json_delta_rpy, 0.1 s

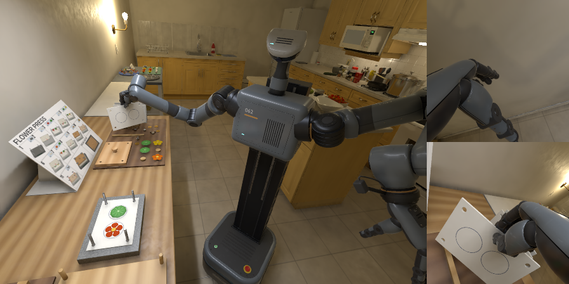R 201 -810 1061, -2 -18 -98, -8 -98 18, 0, tips 21 54 117, 25 68 127, 6 64 125, -13 40 67. L 379 443 1116, -1 0 -100, -50 -87 1, 96, tips 17 13 122, 29 -106 123, 6 -107 125, -18 -107 121. Camera 839 223 1548, -72 -45 -53, -57 82 8

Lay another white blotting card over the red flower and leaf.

{"right": {"position": {"x": 10.0, "y": 13.9, "z": -1.1}, "rotation": {"roll": 2.1, "pitch": -0.1, "yaw": 6.4}}}
